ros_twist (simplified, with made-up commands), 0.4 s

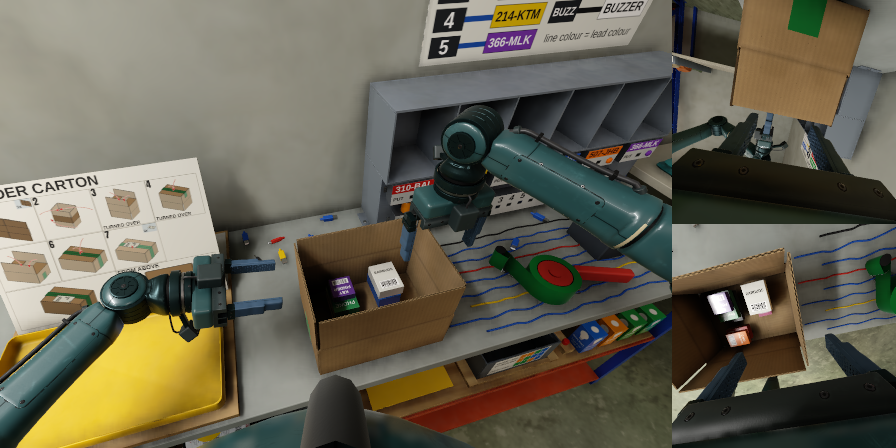R 495 -176 235, -1 0 -100, 28 -96 0, 110. L 443 109 197, 27 -94 -20, 96 27 0, 70. Base. Head 0 44. Camera 111 0 658, 72 0 -69, 0 -100 0

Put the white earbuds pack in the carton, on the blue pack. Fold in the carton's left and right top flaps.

right_twist: {linear: {x: 0.000, y: 0.000, z: 0.000}, angular: {x: 0.00, y: 0.00, z: 0.00}}
right_gripper: {position: 0.110}
left_twist: {linear: {x: 0.001, y: -0.010, z: -0.041}, angular: {x: -0.02, y: 0.00, z: 0.00}}
left_gripper: {position: 0.070}
cmd_vel: {linear: {x: 0.000, y: 0.000}, angular: {z: 0.000}}
head: {pan: 0.00, tilt: 0.00}
